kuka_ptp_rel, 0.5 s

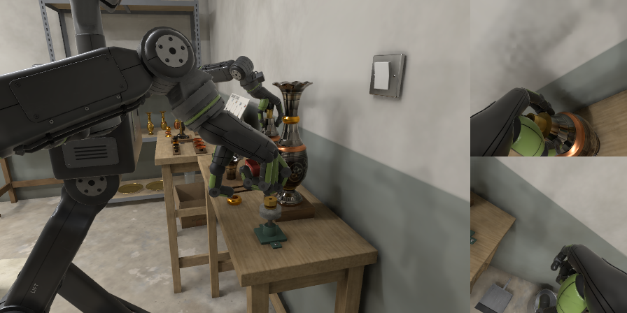R joints 98 116 -77 141 -97 75 -145, 286 -411 240, 0 0 -100, 99 -17 0, 26, tips 17 18 106, 16 76 108, 6 44 74, -10 40 66, -21 39 59. L joints 95 48 -86 106 62 -82 68, 543 208 225, -1 -1 -100, -99 -17 1, 39, tips 15 -19 124, 24 -71 125, 6 -74 126, -11 -43 56, -22 -42 51. Torso joints 447. Base. Camera 178 -793 429, 22 93 -30, 97 -23 -2

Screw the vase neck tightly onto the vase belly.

R: PTP_REL {A1 -0.05, A2 -0.20, A3 -0.01, A4 -0.10, A5 -0.07, A6 0.04, A7 0.10}
R: GRIP(26.3)
L: PTP_REL {A1 -3.90, A2 5.39, A3 3.14, A4 -3.99, A5 13.61, A6 16.45, A7 -37.80}
L: GRIP(24.1)
L: SET_thumb({thumb_x 0.1, thumb_y -1.5, thumb_z -0.1})
